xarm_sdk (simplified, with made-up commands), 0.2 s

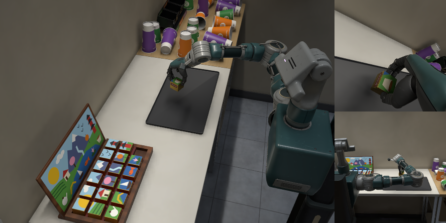R 514 -407 124, 2 -6 -100, 91 -42 5, 42, tips 15 18 124, 24 75 125, 7 75 125, -9 41 57, -21 41 52. Base. Camera 236 817 1032, 19 -73 -66, -97 -26 0
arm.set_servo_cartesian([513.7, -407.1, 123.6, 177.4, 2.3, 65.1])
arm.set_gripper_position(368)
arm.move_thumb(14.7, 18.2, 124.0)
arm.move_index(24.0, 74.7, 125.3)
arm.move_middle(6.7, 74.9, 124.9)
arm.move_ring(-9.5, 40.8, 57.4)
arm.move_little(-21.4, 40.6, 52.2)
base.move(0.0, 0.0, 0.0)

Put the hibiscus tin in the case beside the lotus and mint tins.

arm.set_servo_cartesian([526.3, -325.3, 122.9, 176.8, 2.5, 90.1])
arm.set_gripper_position(238)
arm.move_thumb(15.2, 28.7, 122.4)
arm.move_index(22.6, 68.4, 124.3)
arm.move_middle(6.5, 69.5, 123.8)
arm.move_ring(-10.5, 41.7, 56.5)
arm.move_little(-21.1, 40.6, 52.0)
